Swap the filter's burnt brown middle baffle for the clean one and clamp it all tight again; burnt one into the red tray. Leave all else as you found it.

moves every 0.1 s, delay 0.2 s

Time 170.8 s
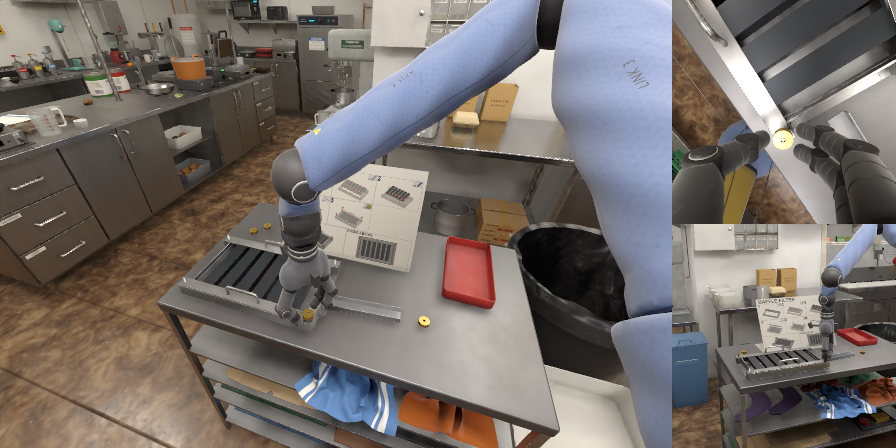C535 R483642367500600499590500544032t500470676i515525678m485525678e573495371 E491535

R499499499500550500500
R500499499500549499500
R499499499500549499500e507513505
R499499499500549499500
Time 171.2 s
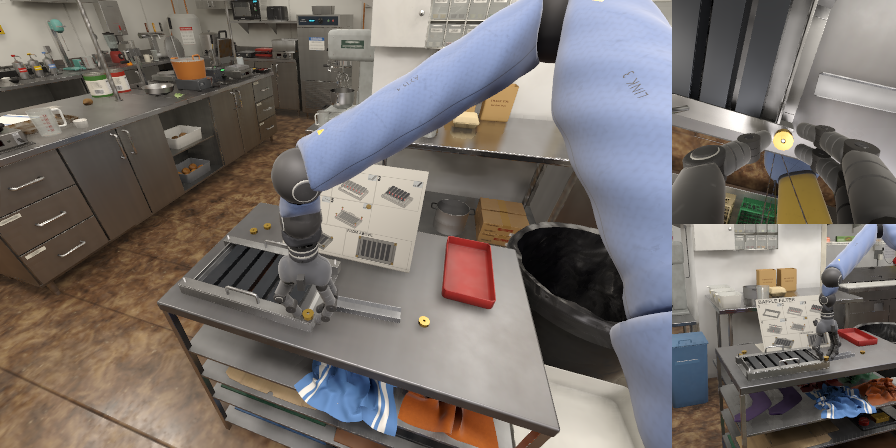C535 R483642367500600499596500473030t500472676i515525678m485525678e576500373 E491535

R499499499501549499500e506511504
R499499498501549499500
R499499498500549499500e505510503
R499499499500549500500
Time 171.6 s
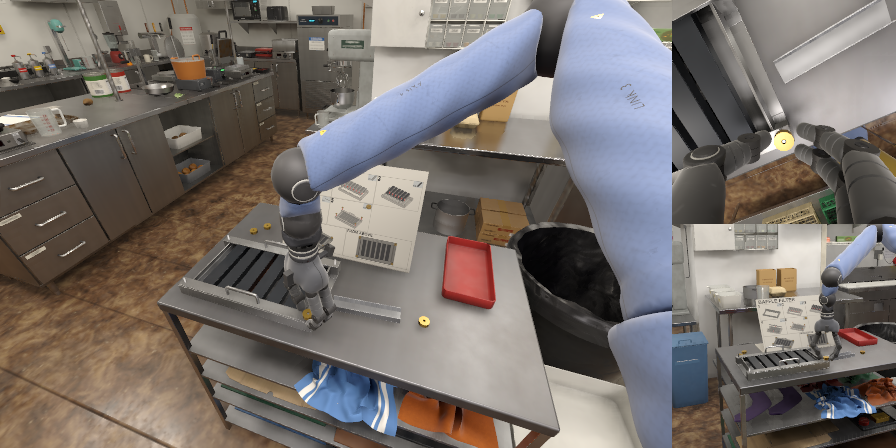C535 R483642367500600500556500417030t500472676i515525678m485525678e578504374 E491535

R499499500500549500500e506510503
R499499499500549499500
R499499498500549499500
R499499498500548499500e505511503
